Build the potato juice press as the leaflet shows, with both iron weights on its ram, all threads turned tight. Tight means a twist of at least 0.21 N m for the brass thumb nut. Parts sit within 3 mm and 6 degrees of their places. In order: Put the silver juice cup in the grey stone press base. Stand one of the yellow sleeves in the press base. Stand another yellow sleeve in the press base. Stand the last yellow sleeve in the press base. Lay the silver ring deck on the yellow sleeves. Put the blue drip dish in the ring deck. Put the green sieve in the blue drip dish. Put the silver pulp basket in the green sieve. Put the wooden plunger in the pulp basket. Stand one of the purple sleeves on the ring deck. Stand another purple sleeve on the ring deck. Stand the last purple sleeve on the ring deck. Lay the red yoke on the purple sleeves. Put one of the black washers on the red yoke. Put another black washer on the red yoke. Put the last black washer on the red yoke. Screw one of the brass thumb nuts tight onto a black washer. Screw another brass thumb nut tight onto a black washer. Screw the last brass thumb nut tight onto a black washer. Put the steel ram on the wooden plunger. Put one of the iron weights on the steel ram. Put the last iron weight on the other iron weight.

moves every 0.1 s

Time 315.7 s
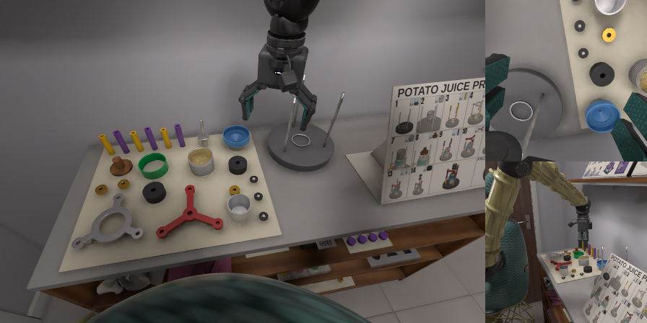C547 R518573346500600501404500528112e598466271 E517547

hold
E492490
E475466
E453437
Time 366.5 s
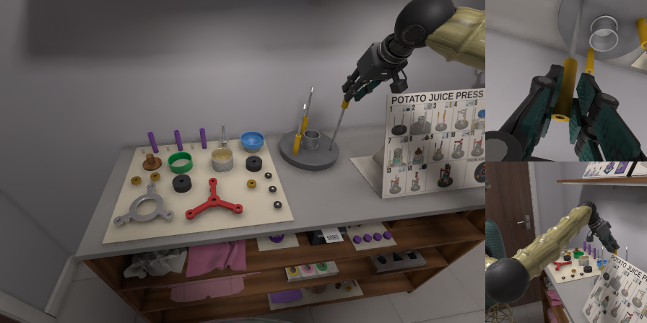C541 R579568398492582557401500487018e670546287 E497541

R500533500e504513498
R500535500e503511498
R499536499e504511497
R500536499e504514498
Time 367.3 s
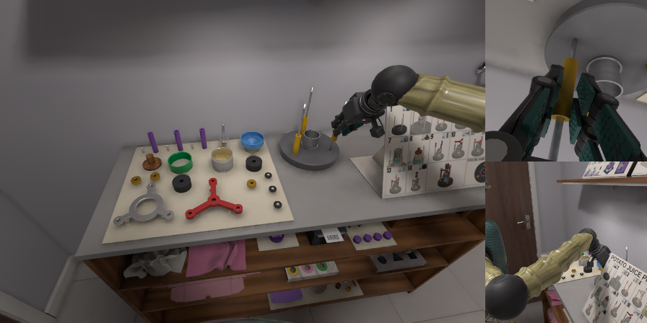C541 R579599398492582557401500486018e673556285 E497541

R500531500
R500524500
R500515499
R500507499
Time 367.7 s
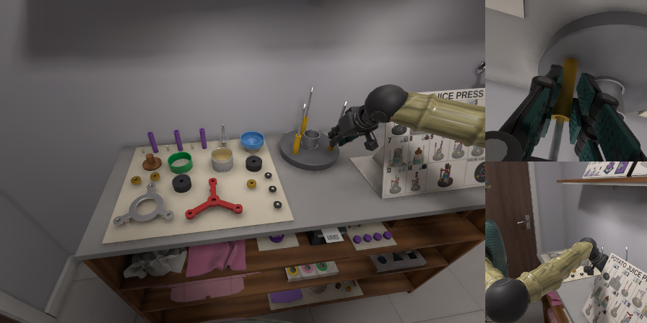C541 R579608398492582557401500486018e673559285 E497541

hold
hold
hold
R499500500500500500512
hold
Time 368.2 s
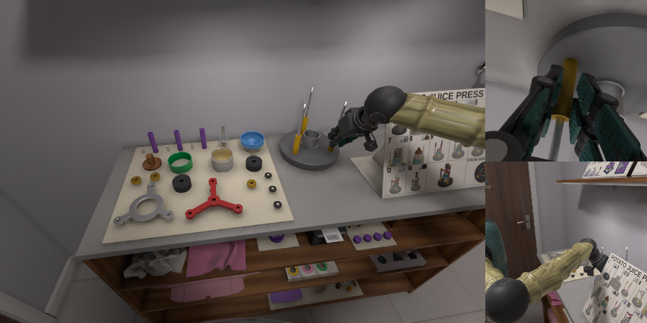C541 R579608398492582557401500486023e673559285 E497541

hold
hold
hold
hold
R501488492
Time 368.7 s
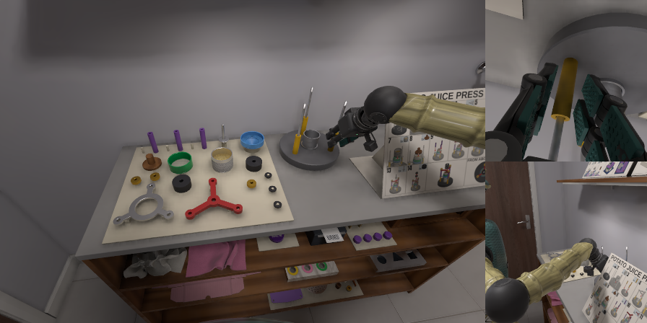C541 R579608398492582557401500486030e673559285 E497541

R502477484
R500473480
R495477482499501499500e502498495
R481486484497502499500
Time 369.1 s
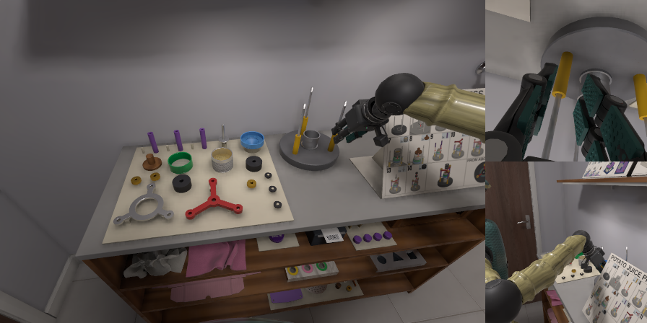C541 R578598390493582557401500487030e675558281 E497541

R467493485496503499500
R455498485495504499500
R449501485494505500503
R448503485494505500500e471479542
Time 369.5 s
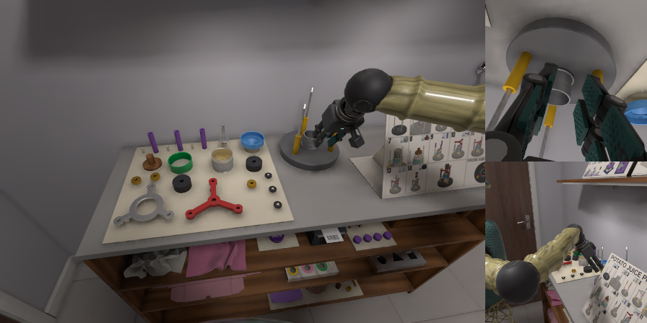C541 R559597384497586551400500494032e667549293 E497541

R449503485494504499500e469481542
R449503485494504500500e466480541
R448503485494505500500e462478541
R448503485494505500500e460480540
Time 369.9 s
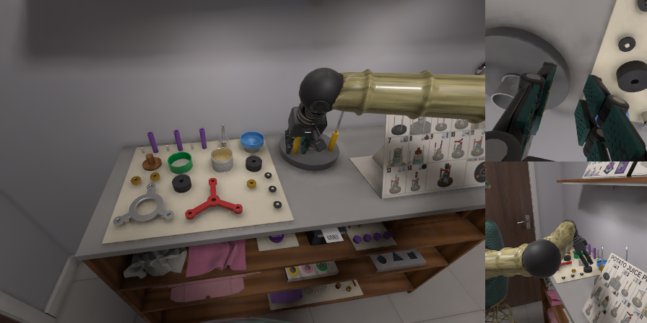C541 R537599377501590543400500501033e652540311 E497541

R449503485494504500500e457482538
R449503485494504501503e455484536
R448503485494505501500e455485534
R449503485494505501500e453487532
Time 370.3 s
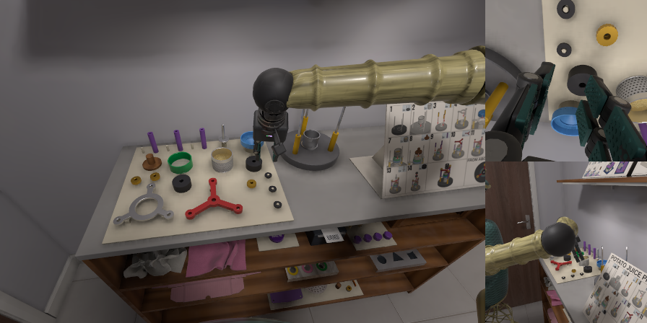C541 R515600370503594535400500508036e633533327 E497541

R449503485494504501500e452490530
R449503485494504501500e452491527
R449503486494505501500e451492525
R448502485494505501500e449494524
